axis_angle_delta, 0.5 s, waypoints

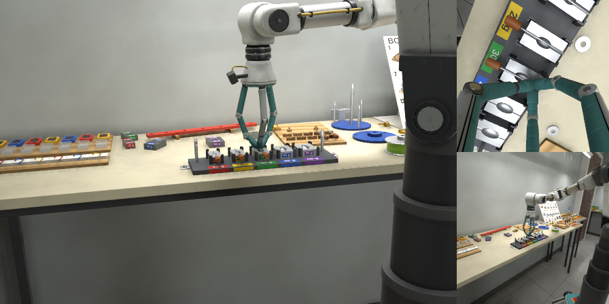R 480 -235 39, 1 0 -100, 76 -65 0, 0, tips 0 -2 198, 3 3 199, -5 2 199. Base. Camera -184 696 342, 61 -75 -27, -78 -63 -3

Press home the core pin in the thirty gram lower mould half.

position: 0.0 0.1 0.0; rotation: 0.05 0.99 -0.15 0.4; thumb: 0.0 -0.8 0.1; index: 0.4 0.1 -0.1; middle: -0.3 0.2 -0.1
base: 0.0 0.0 0.0
